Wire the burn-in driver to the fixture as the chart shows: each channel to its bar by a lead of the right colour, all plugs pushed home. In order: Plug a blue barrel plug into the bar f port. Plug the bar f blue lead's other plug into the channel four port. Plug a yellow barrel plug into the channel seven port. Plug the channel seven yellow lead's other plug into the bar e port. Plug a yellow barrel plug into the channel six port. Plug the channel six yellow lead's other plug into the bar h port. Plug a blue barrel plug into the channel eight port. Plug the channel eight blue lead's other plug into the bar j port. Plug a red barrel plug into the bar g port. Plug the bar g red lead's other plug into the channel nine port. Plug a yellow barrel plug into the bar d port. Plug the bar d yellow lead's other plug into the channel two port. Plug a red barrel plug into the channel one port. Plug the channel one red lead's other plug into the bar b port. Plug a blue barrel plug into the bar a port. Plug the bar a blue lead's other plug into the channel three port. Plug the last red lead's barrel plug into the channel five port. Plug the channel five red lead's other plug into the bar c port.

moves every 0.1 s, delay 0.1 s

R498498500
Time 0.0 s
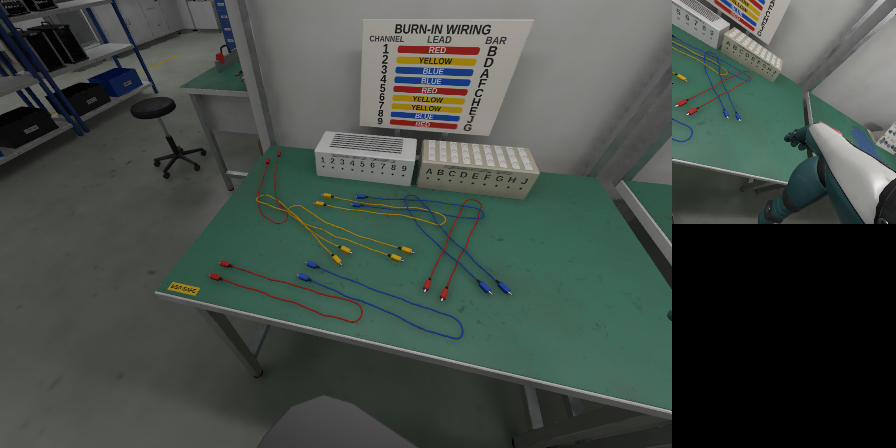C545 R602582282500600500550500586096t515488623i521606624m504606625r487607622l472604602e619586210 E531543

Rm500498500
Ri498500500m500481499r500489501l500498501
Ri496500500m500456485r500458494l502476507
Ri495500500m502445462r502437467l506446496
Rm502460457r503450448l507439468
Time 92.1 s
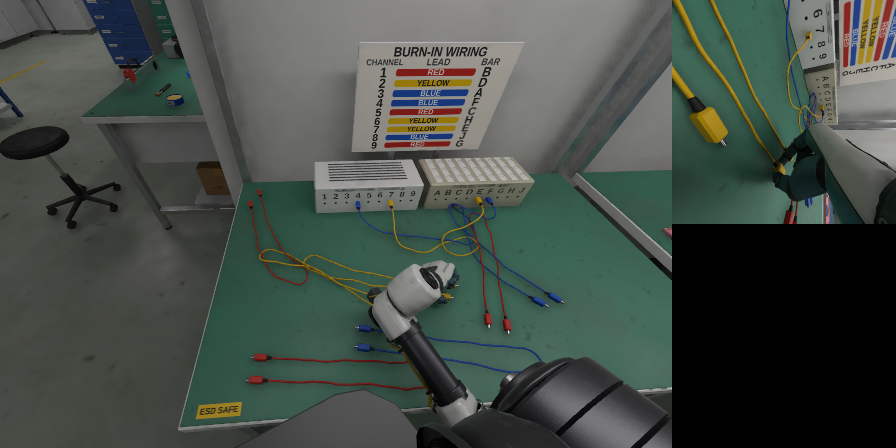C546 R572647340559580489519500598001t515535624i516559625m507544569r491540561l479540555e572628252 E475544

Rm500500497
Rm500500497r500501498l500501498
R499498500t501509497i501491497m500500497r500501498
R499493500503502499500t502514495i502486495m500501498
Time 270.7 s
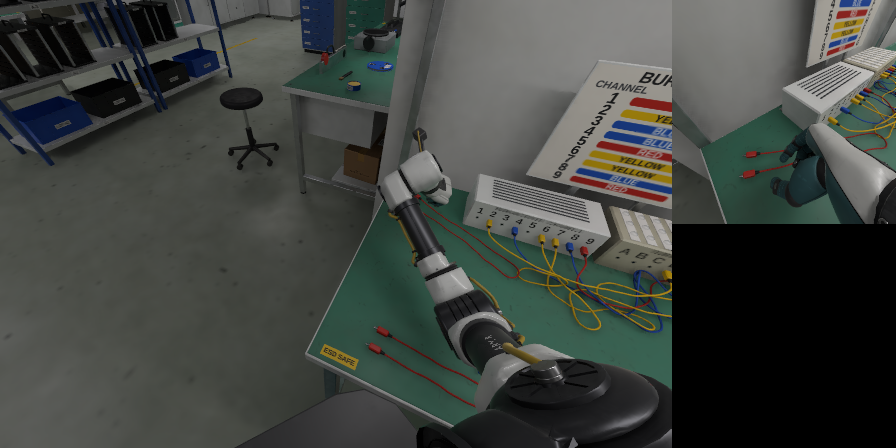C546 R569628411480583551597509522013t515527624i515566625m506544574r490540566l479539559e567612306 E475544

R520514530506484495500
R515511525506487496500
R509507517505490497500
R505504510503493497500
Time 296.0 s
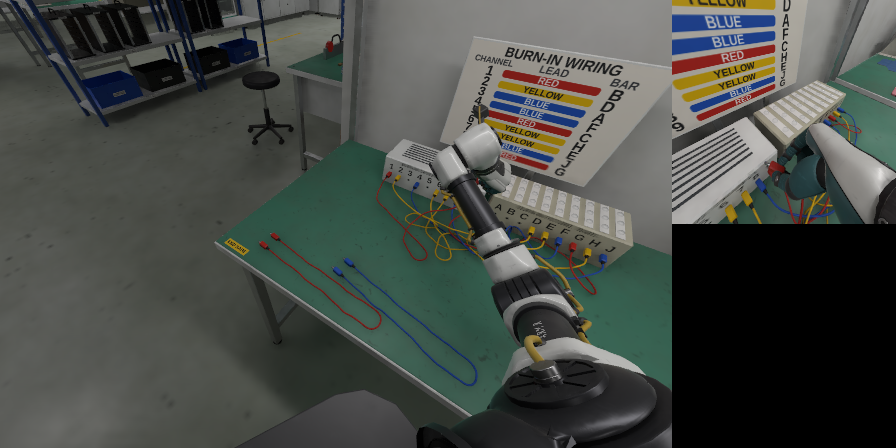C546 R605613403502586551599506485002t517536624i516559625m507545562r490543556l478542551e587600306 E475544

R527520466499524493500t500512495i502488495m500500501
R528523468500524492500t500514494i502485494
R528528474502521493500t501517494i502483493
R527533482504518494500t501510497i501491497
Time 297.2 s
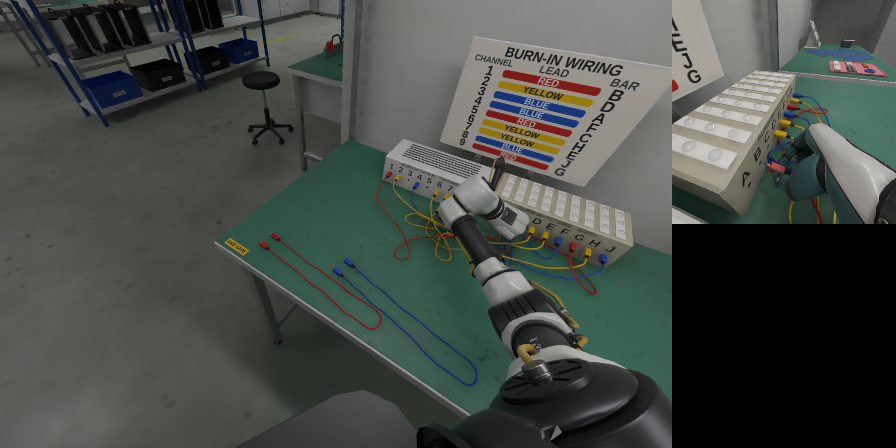C546 R627638391533581548583500444001t516536624i516559625m507545562r490543556l478542551e585605302 E475544

hold
hold
R502499501500499500500t501508498i501492497m500500501
R504499503500497500500t501507498i501493498
R504499504t501506498i501494498
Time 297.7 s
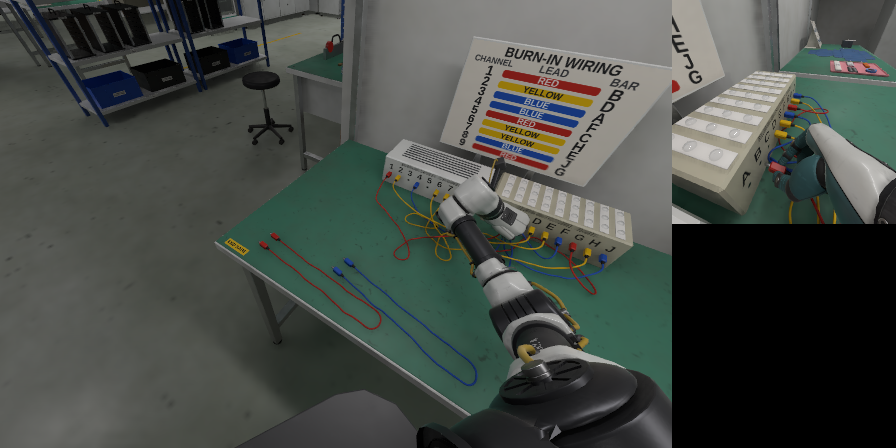C546 R627638392533581549583500445002t516535624i516559625m507545562r490543556l478542551e585605302 E475544

R503498503
R502497502t501505498i501495498
R501496502t501505499m500500501r500500501l500499501
R502496502i501494498
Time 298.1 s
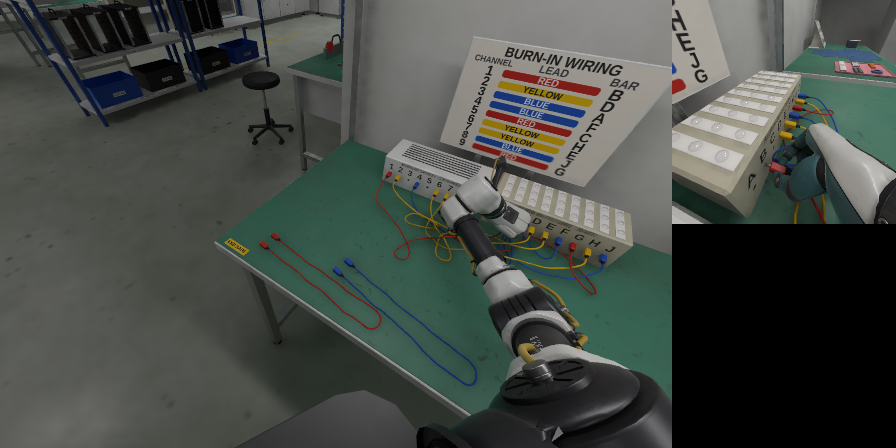C546 R628638393532581549584500446002t515535623i516559624m507545563r490543556l478542551e585604303 E475544

R502497502i500495499
hold
Ri501495499m500500501
hold
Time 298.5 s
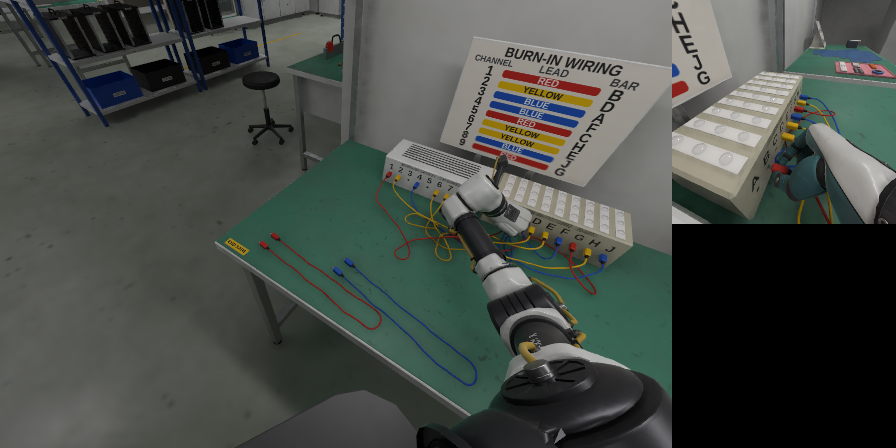C546 R629638394532581549584500446002t516535624i516559625m507545564r490543557l478541552e584604304 E475544

Rt501507498i501493498l501500500
Rt501508498i501492497m500500499
R500498501501502500500t502516495i503484494m499500500
R500498502500505500500t503526489i505474488
R500498504500507500500t504528487i505473487
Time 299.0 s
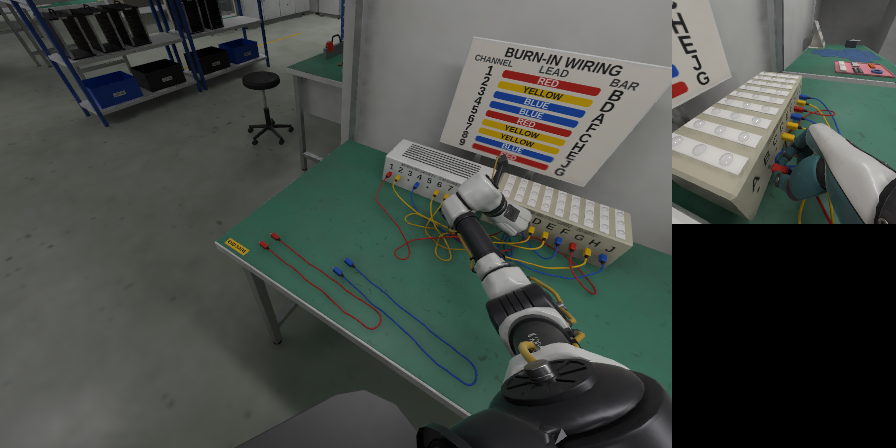C546 R629638395533581549583500444000t515536624i516558625m506545564r490543557l478541552e583604306 E475544

R500499504500506500500t505530485i505470484m500500499
R501499504500505500500t506531484i506469483r499500499
R502499504l500501499
R502499505501502500500
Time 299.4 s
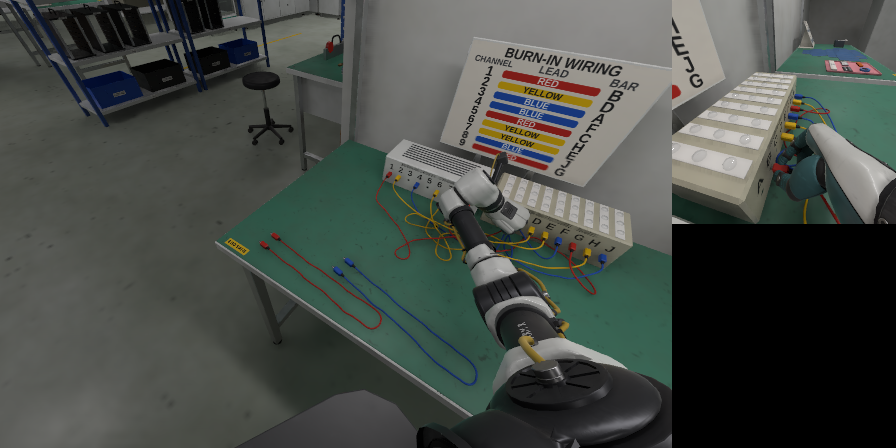C546 R630637396536581546579500438000t514537623i516558625m506545563r490543556l478541551e579602311 E475544

R502499504
R502499504
hold
R501499501500498500500
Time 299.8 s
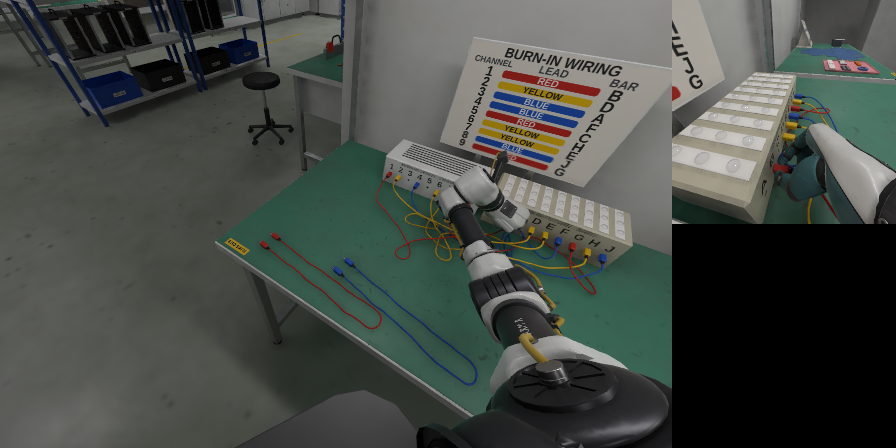C546 R630638397537581546578500437000t514537623i516558625m506545563r489543556l478542551e578602312 E475544

R500499498500495500500
R499499497500492500500
R499499496501492500500
R499498496500494500500
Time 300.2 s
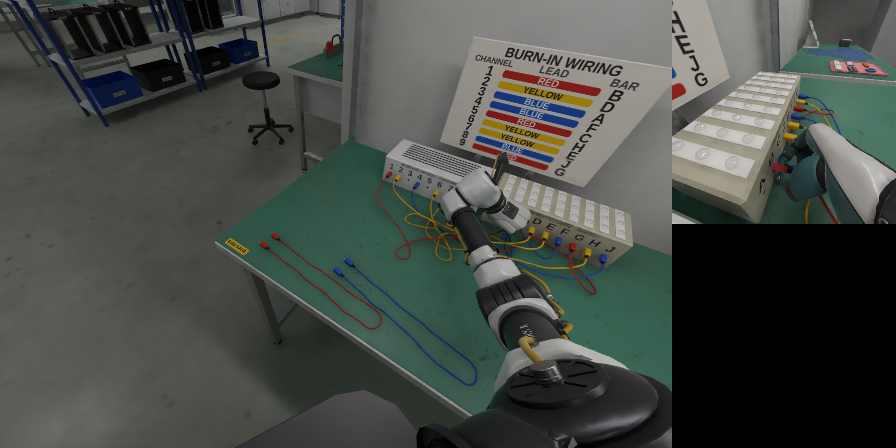C546 R630638396533581549583500444000t515537623i516558624m506545563r489543556l478542551e582603307 E475544

R498498497500497500500t506528487i506472485
Rt505520492i504479491m500501499r500501499
Ri504480491
Rt501513496i502487495
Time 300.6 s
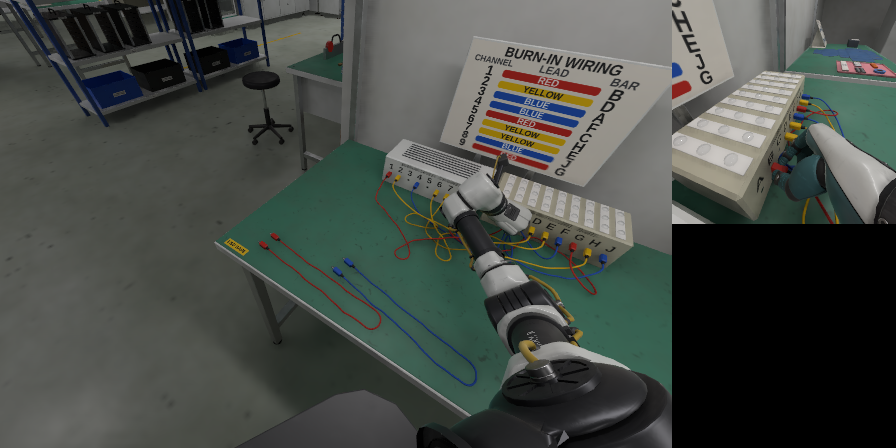C546 R630638395531581549584500446001t518536624i517558625m506546562r490544555l478542551e583604305 E475544

hold
Rt500514495i498483493m500499500
Rt501507498i502492498
Rt501500500i504500501m500501500
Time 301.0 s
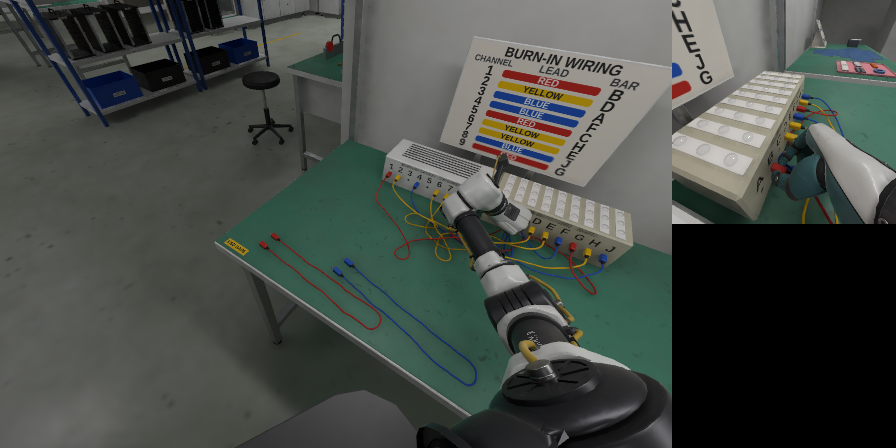C546 R630638395531581550584500446001t518536624i516558625m506545562r490544555l478542551e583604305 E475544

R500497499t501498500i504502501m500501500
R500497499t501497500i503503500
hold
hold
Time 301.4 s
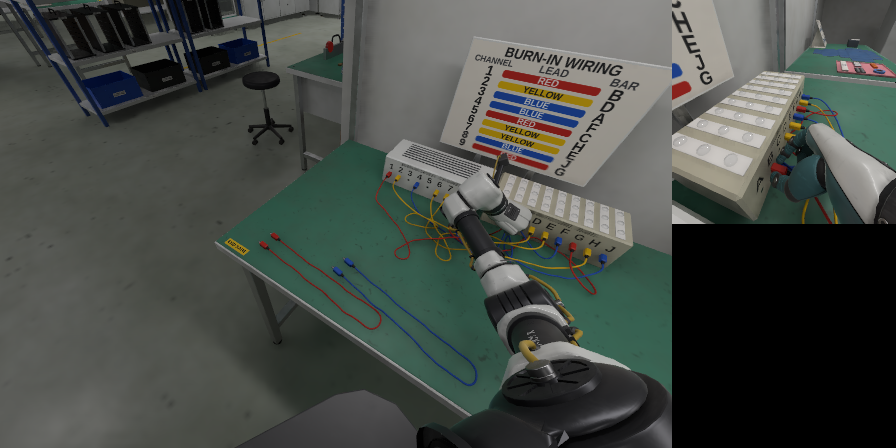C546 R630638395531581550584500446007t519532624i521562625m506546562r490544555l478542551e583603305 E475544

Rt499498500i499500500m500499503r500498502l500499502
R499498498t497498500i497501500m500498507r500499504l500499503
Rt497498500i496501500m500499506r501496505l501498506
Ri496502500m500500506r500498506l501499503
Rt498499500m500500505r500500504l501498503
